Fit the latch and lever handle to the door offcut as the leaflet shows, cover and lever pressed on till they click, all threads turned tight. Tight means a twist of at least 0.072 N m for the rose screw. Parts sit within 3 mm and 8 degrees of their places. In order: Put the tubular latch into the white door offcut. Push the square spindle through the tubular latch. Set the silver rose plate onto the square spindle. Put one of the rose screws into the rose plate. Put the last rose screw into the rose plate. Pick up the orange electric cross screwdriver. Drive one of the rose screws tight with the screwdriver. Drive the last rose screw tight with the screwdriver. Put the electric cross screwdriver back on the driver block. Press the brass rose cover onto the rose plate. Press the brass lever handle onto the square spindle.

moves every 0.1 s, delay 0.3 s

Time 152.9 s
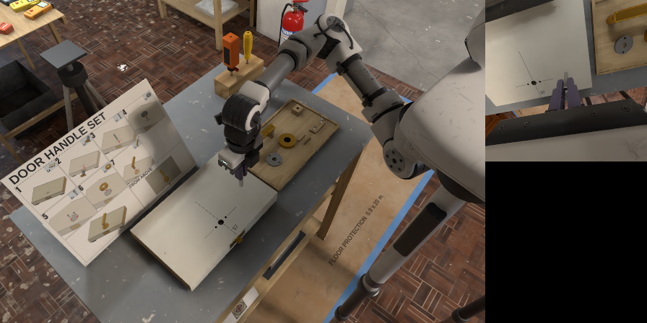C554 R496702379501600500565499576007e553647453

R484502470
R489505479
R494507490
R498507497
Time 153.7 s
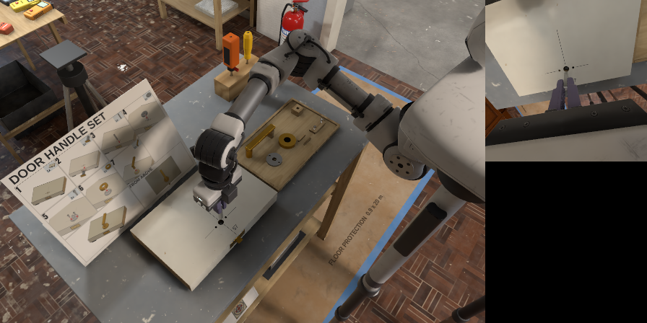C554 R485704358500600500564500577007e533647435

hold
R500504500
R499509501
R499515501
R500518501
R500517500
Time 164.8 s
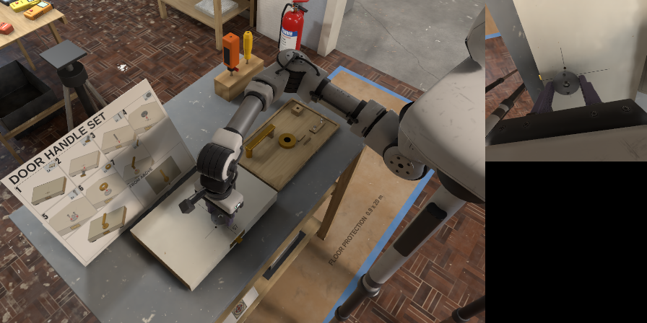C554 R485716358500600500421500561048e529663437

R500508500
R500505500
R500503500
hold
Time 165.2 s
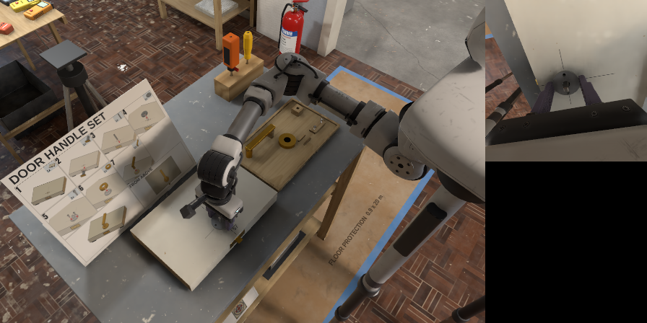C554 R485721358500600500421500561048e529665437

hold
R500502500500500500512
hold
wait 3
R500501500
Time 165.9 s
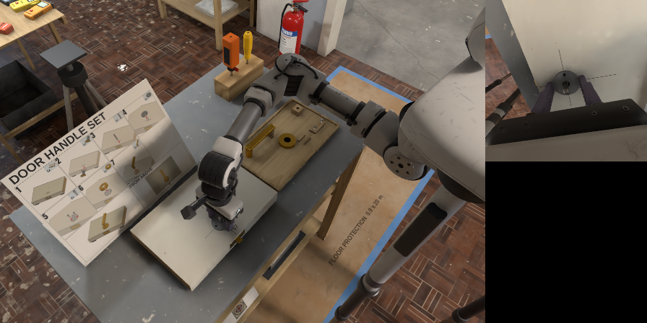C554 R485722358500600500421500561048e529665437

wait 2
R500496500
R500490500
R500479500
R503472503500500500460
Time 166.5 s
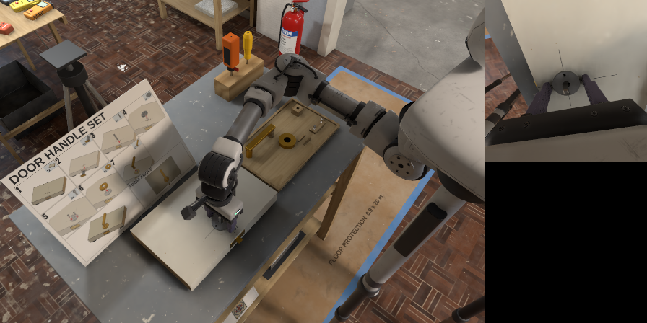C554 R485722358500600500421500561060e529665437

R514477517
R526489533
R534500543500501500500
R536503545e542507539
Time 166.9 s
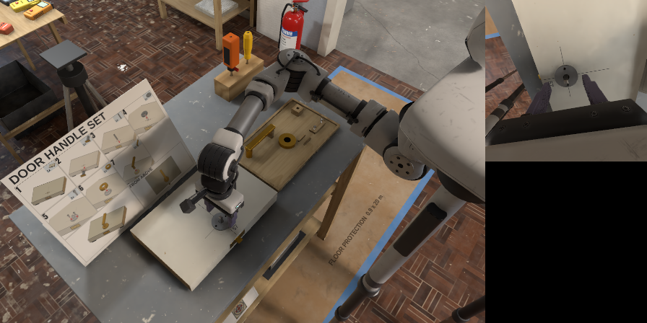C554 R486714359500600500421500561060e530662437

R536505545e545508536
R536505545501501499500e548508534
R536505545e552508532
R536504545
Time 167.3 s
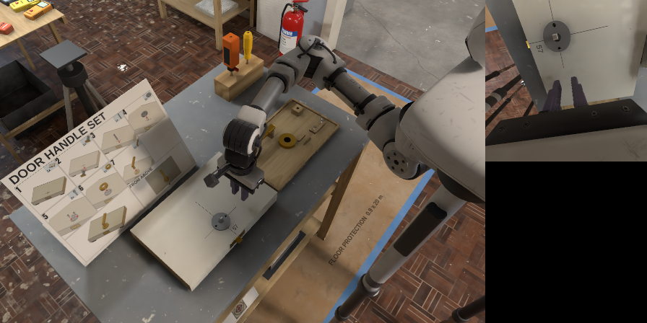C554 R499713375499600499421500562020e544662451

R535505545
R535505545500501500500
R536505545
R536504545
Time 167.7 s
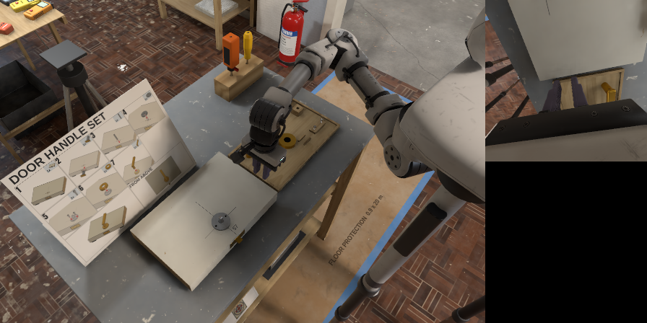C554 R515715395500600500422500562020e571666467

R536504545
R535505544501501499500e570504501
R536505544e571495494
R536505545e570499489
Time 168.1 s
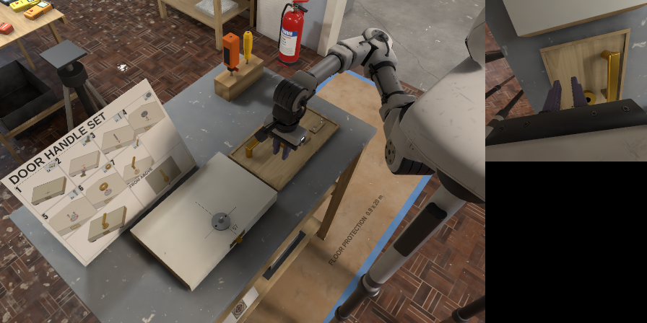C554 R528717411499600500422500563020e592669471

R536504545500501499500e566506485
R535505544e560512482
R532505539
R528506534501501500500
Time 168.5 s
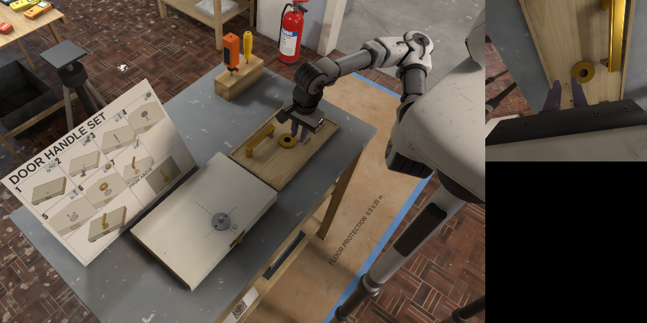C554 R544719431500600500423500564020e627672468

R521506527
R514509519
R507510510
R502509503
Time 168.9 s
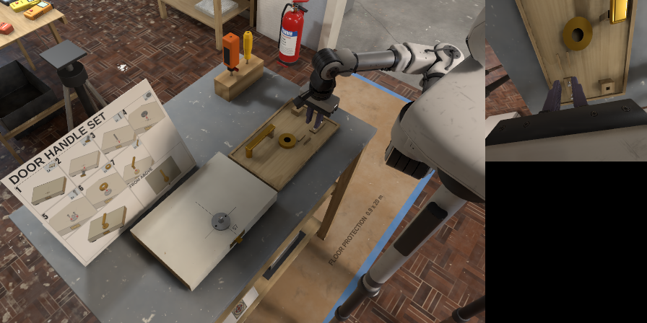C554 R555721445499600500424500565020e644676460

R500505500
hold
hold
hold
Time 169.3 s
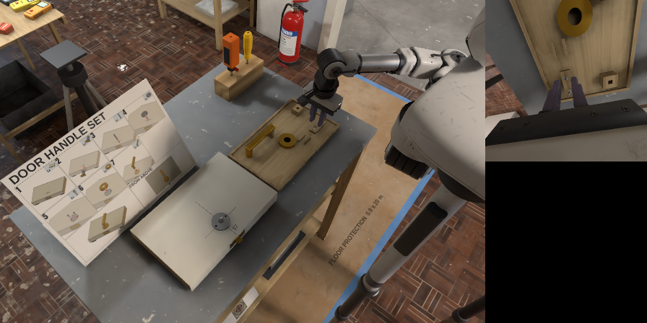C554 R557724448500600500424500565020e647678458

hold
R500504500500500500497
R500508500
R500511500
R500510500
R500509500
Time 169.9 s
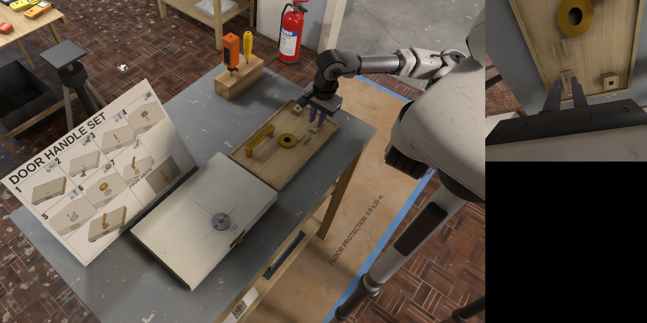C554 R557726448500600500424500565020e647678458

R500507500
R499504500
hold
R500500500
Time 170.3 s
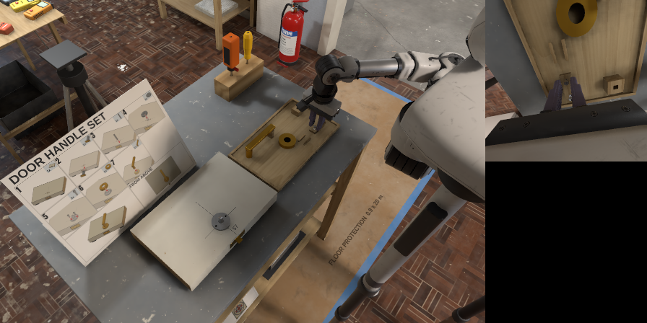C554 R557730448500600500424500565017e647680458

hold
hold
hold
R500500500500500500483
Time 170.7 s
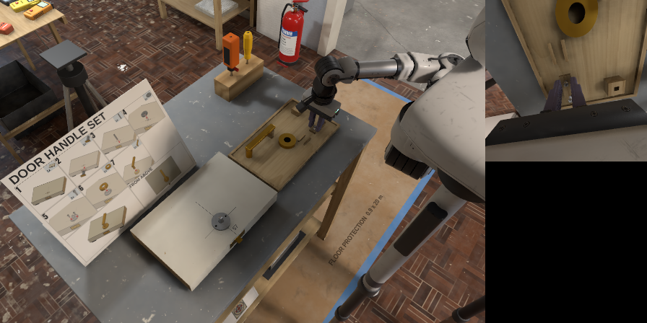C554 R557730448500600500424500565017e647680458

hold
hold
hold
hold
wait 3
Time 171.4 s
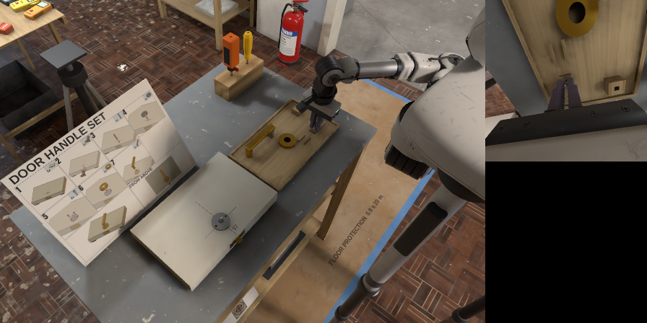C554 R557730448500600500424500565008e647680458

R500495500
R499490499
R496482495
R491478489
R481480476
R471486464
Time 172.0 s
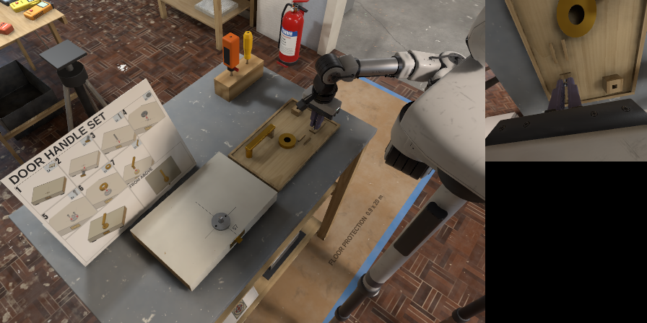C554 R557728447500600500424500565008e647679458

R465490457
R464491455e438488520
R464492455
R464492455
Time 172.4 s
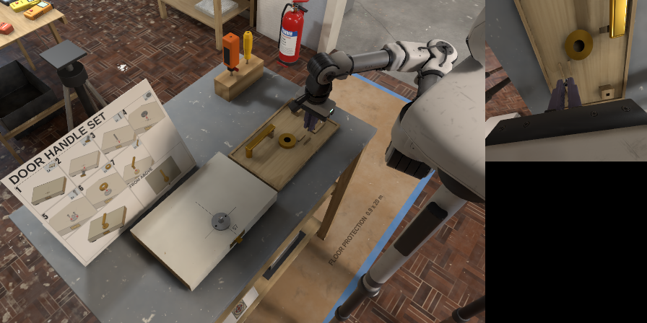C554 R548720437500600501424500565008e637673464

R464492456
R465492455
R464492455
R464491455
